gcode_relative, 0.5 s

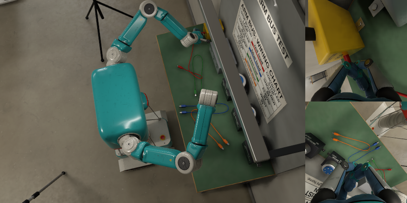R 437 -202 279, 0 0 -100, 0 100 0, 20, tips 0 8 111, -17 0 76, 0 41 123, 12 0 97. L 592 388 25, 53 45 -72, 27 -89 -36, 21, tips 0 -7 111, -17 0 75, 0 -41 123, 12 0 96. Base. Camera 258 -585 1577, -4 37 -93, 97 -21 -12

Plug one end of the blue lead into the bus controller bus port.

T1 G91 G1 X29.4 Y15.8 Z-24.9 A-7.1 B13.0 C17.7 S5.0
T1 M100 (thumb) 0.0 0.6 -1.6
T2 G91 G1 X-26.2 Y-5.3 Z32.5 A-1.6 B0.2 C-0.2 S6.5
